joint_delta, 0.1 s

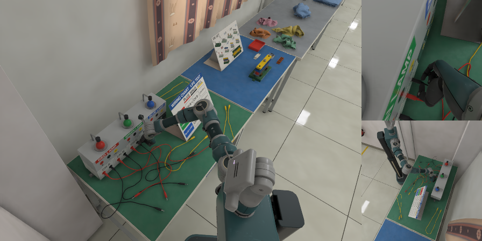R joints 80 77 -112 83 -108 50 -22, 509 -532 54, 62 19 -76, -50 -65 -57, 2, tips 15 34 106, 18 58 108, 6 45 63, -10 43 56, -22 42 51. Torso joints 747. Base. Camera 271 285 1249, 0 -65 -76, -100 -6 5

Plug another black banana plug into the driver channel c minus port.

R532561518593465535439509t502495501i499508499m500498507r500497505l500497504 B500500500
